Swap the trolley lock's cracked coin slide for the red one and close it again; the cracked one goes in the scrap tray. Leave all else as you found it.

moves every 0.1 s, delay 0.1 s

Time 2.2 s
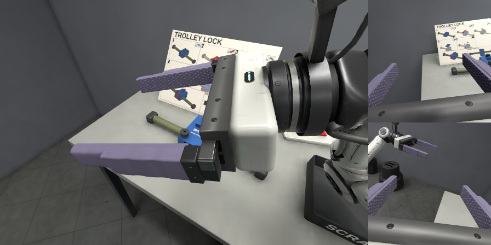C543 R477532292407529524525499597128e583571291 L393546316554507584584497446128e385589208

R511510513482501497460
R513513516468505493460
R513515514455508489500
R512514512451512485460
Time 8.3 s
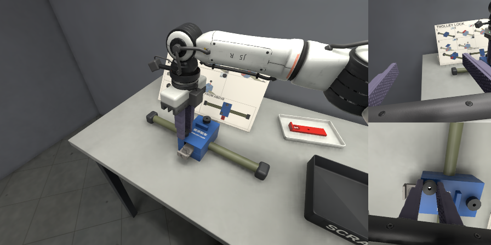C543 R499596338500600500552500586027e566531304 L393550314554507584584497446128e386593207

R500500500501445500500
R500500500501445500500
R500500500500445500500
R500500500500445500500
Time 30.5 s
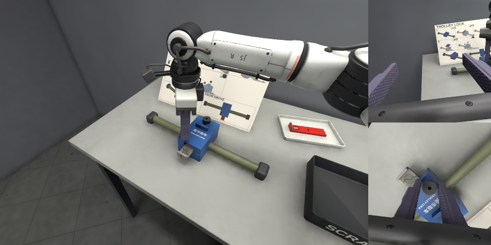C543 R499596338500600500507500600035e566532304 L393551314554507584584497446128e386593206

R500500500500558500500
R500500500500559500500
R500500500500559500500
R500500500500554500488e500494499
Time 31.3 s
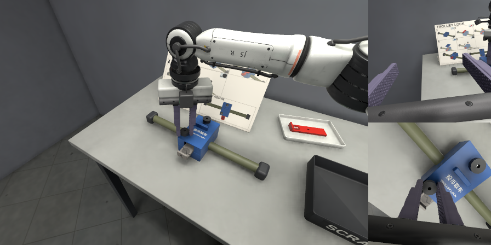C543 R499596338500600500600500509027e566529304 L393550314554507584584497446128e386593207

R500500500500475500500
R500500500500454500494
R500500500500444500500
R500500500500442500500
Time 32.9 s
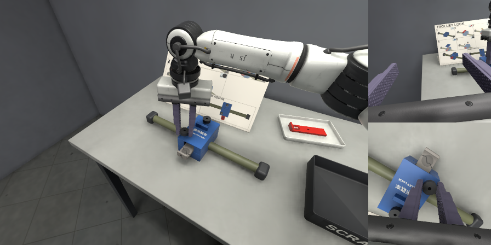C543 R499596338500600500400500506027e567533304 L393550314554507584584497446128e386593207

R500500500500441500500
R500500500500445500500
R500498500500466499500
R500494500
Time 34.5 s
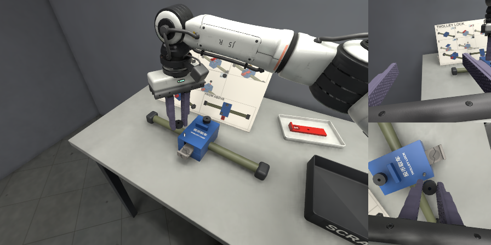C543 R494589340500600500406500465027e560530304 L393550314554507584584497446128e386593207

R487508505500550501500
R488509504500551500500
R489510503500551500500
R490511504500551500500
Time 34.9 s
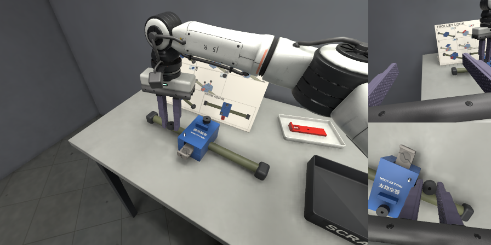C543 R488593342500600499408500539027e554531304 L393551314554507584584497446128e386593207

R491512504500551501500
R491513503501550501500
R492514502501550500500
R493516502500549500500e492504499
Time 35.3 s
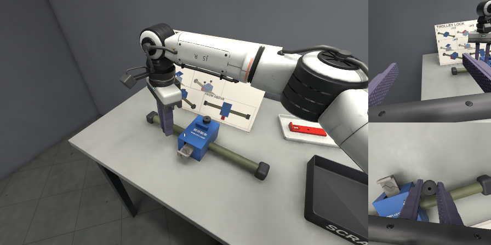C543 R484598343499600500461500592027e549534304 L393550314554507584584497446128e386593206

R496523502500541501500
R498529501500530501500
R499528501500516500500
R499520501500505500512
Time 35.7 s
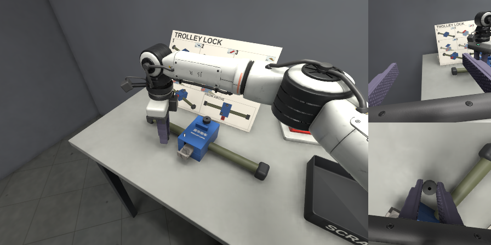C543 R483610343499600500514500599027e547538303 L393551314554507584584497446128e386593207

R500511500
hold
R500500500
hold
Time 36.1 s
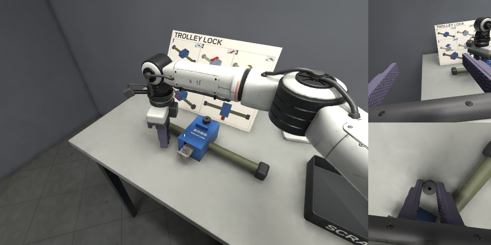C543 R483613344499600500516500599038e547541303 L393551314554507584584497446128e386593207

hold
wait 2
R500490500
R501479500500504500496
R504470501500519500500
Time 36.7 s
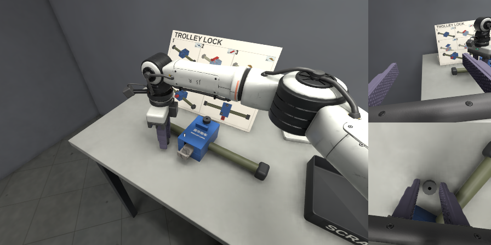C543 R483612344499600500516500599039e547540303 L393551314554507584584497446128e386593206

R508468502500536500500
R513470504500547500500
R515475504500551500500
R518478505499552500500
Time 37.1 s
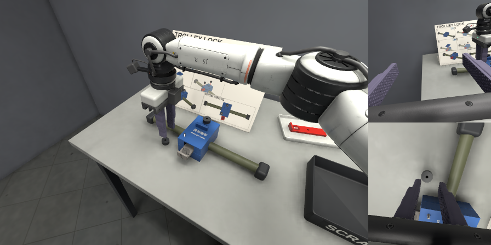C543 R486599345499600501559500581035e550533304 L393551314554507584584497446128e386593207

R520481505499552500500
R523483506500552500500
R524485507500552499500
R525488507499552500500
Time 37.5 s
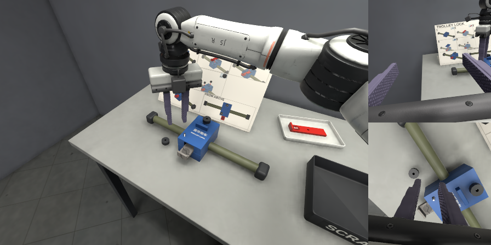C543 R495590347499600501599500515035e557528304 L393551314554507584584497446128e386593207

R526490507499552500500
R527492507500552500500
R527494508500551500500
R529498508500547500500
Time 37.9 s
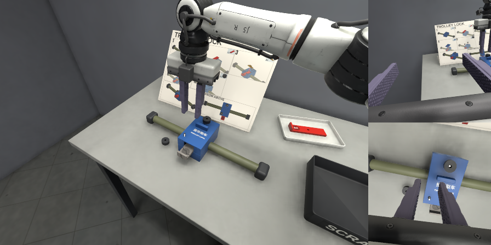C543 R506585350500600500581500441035e564525303 L393551314554507584584497446128e386593206

R529502508499541500500
R520509505499525500500
R509514502500509500500
R502511501500502499500
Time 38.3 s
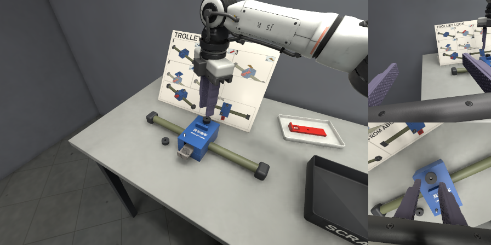C543 R517586353499600500535500406035e572525302 L393551314554507584584497446128e386593207

hold
hold
hold
R500502499500486500500
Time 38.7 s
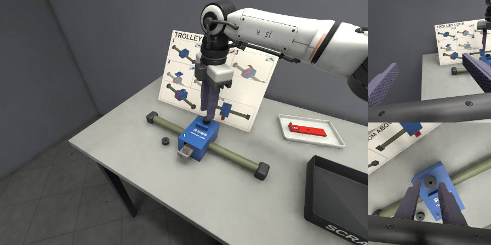C543 R518589354500600500533500406035e572527303 L393551314554507584584497446128e386593206

R501505499500473500500
R501507500500475500500
R500508500500483500500
R500511500500492500500
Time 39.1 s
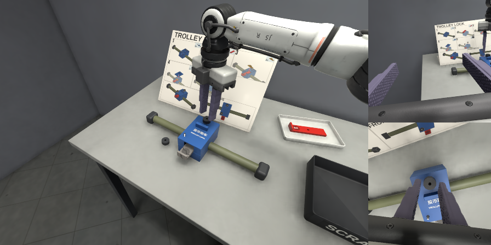C543 R518591353500600500558500419035e573528303 L393551314554507584584497446128e386593207

R500514500
R500512500
R500508500500500500488
hold
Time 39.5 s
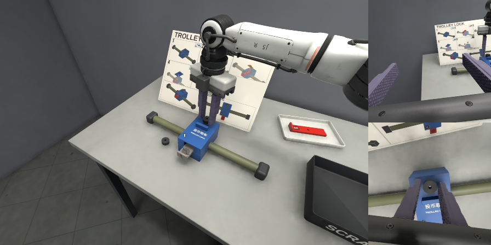C543 R518596353500600500564499423035e573530303 L393551314554507584584497446128e386593206

R500501500
hold
R500500500501498500500
R500500500501488500495
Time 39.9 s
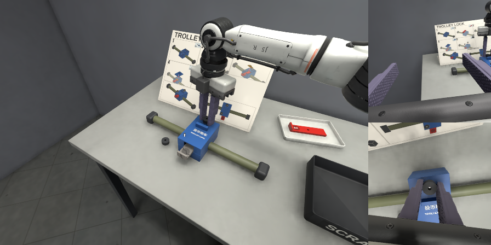C543 R518597353501600499564499423027e573531303 L393551314554507584584497446128e386593207

R500500500500478501500
R500500500500473501500
R500500500500474500500
R500500500500484500500
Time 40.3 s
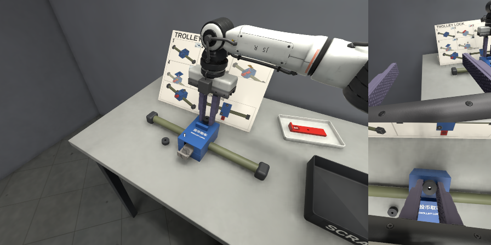C543 R518597353500600500583500444027e574531303 L393551314554507584584497446128e386593206

hold
R500500500500499500500
hold
hold
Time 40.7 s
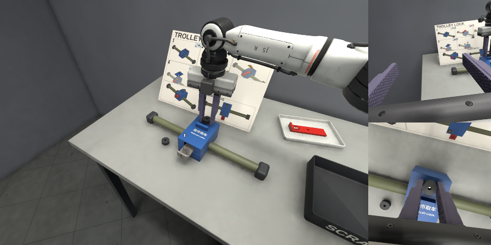C543 R518597353500600500590500457027e574531303 L393551314554507584584497446128e386593206

R500500500500478500500
R500500500500455500500
R500500500500447500500
R500500500500446500500
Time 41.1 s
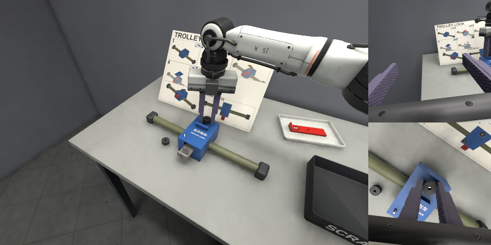C543 R518597353500600500600500498027e574532303 L393551314554507584584497446128e386593206

R500500500500446500500
R500500500500446500500
R500500500500446500500
R500500500500446500500
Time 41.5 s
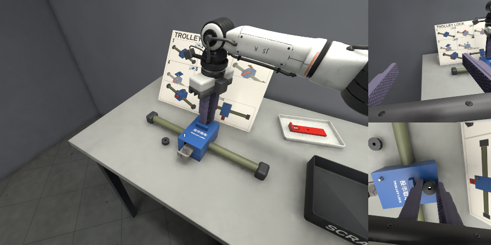C543 R518597353500600500570500571027e574532303 L393551314554507584584497446128e386593206

R500500500500446500500
R500500500500446500500
R500500500500446500500
R500500500500446500500
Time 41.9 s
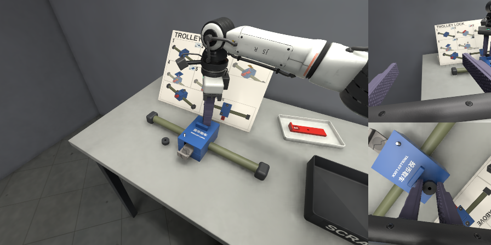C543 R518597353500600500496500600027e574533303 L393551314554507584584497446128e386593206

R500500500500446500500
R500500500500446500500
R500500500500446500500
R500500500500446500500
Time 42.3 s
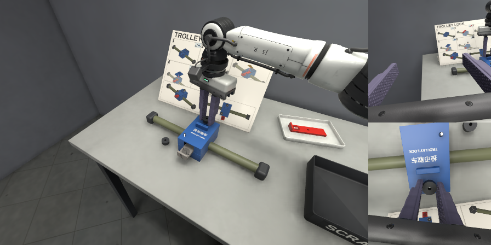C543 R518597353500600500425500566027e574534303 L393551314554507584584497446128e386593206

R500500500500446500500
R500500500501450500510
R500500500501469500507
R500500500500489500500
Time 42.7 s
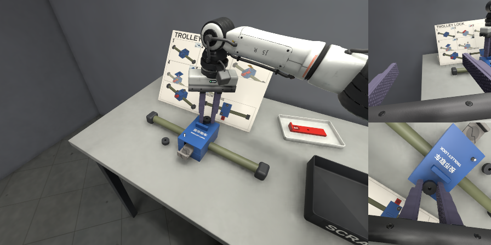C543 R518597353500600500400500497027e574534303 L393551314554507584584497446128e386593206

hold
hold
hold
R500493500500525500500e500492499
R500486500500550500500
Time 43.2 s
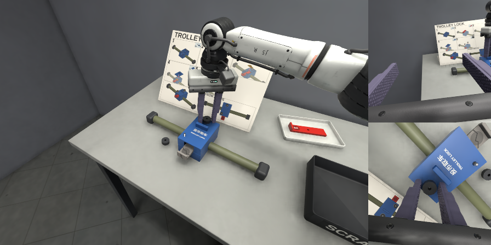C543 R518597353500600500400500493034e574534303 L393551314554507584584497446128e386593206

R500489500500558500500
R500497500500558500500
R500500501500559500500
R500500500500559500500
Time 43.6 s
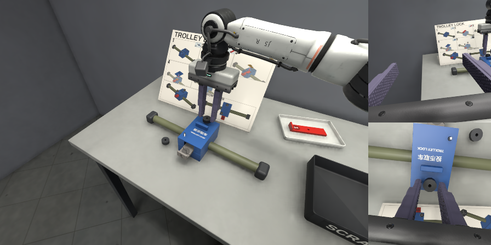C543 R518588354500600500426500568034e573526303 L393546316554507584584497446128e385589208

R500500500500558500500
R500500500500558501500
R499500500500559501500
R500500500500559500500
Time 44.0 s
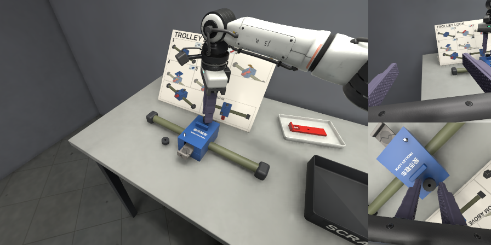C543 R518593353500600500505500600034e574530303 L393550314554507584584497446128e386593207

R500500500500558500500
R500500500500558500500
R500500500500559500500
R500500500500559500500
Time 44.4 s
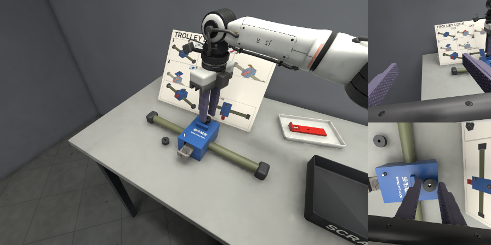C543 R518593353500600500580500560034e574530303 L393550314554507584584497446128e386593207

R500500500500558500500e500494499
R500500500500558500500
R500499500500559500500
R500501500500559500500
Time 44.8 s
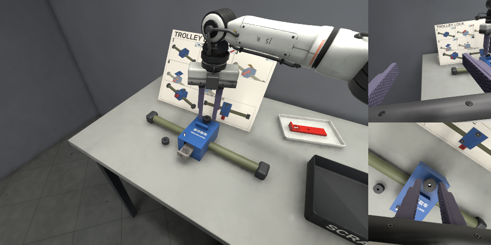C543 R518592353500600500597500476034e574528303 L393550314554507584584497446128e386593207

R500508500500559500500
R500513500500555500489
R500510500500534500500
R500503500500512500500
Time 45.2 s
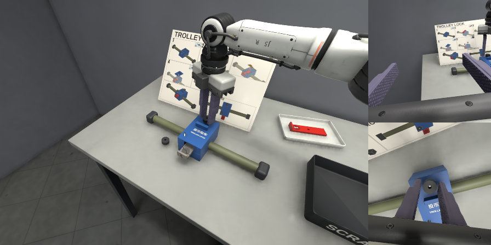C543 R518595353500600500544500410034e574528303 L393550314554507584584497446128e386593207

hold
R500500500
hold
R500500500500496500500
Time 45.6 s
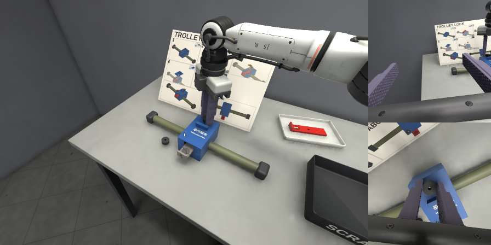C543 R518596353500600500535500406027e574528303 L393550314554507584584497446128e386593207

R500500500500475500494
R500500500500453500500
R500500500500444500500
R500500500500442500500
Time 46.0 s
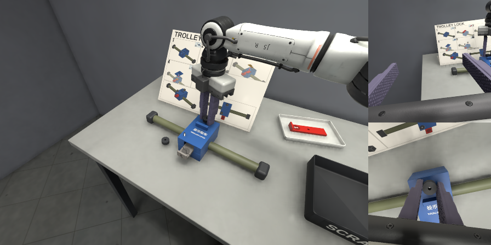C543 R518596353500600500566500425027e574529303 L393550314554507584584497446128e386593207

R500500500500441500500
R500500500500441500500
R500500500500441500500
R500500500500442500500
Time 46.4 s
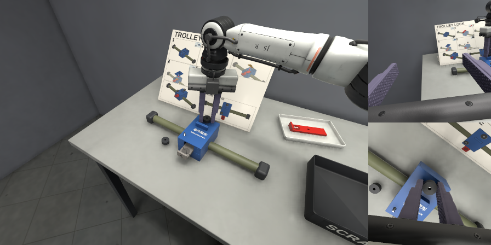C543 R518596353500600500600500503027e574530303 L393550314554507584584497446128e386593207

R500500500500442500500
R500500500500441500500
R500500500500441500500
R500500500500441500500
